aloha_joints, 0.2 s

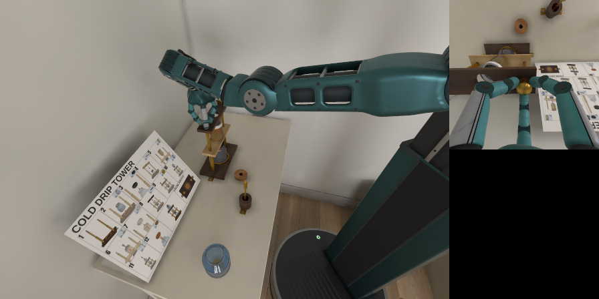R joints 47 66 35 -41 -111 -83, 416 -462 1015, 0 0 -100, 91 41 0, 21, tips 0 -19 152, 17 10 152, -16 9 152. Torso joints 698. Base. Camera 495 161 1474, -16 -70 -70, -96 28 -7
[0.823, 1.156, 0.619, -0.711, -1.939, -1.449, 0.14, 0.000, -0.019, 0.152, 0.017, 0.010, 0.152, -0.016, 0.009, 0.152, 0.698, 0.000, 0.000, 0.000]

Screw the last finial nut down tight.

[0.823, 1.150, 0.634, -0.713, -1.937, -1.466, 0.15, 0.000, -0.020, 0.152, 0.018, 0.010, 0.152, -0.017, 0.010, 0.152, 0.698, 0.000, 0.000, 0.000]
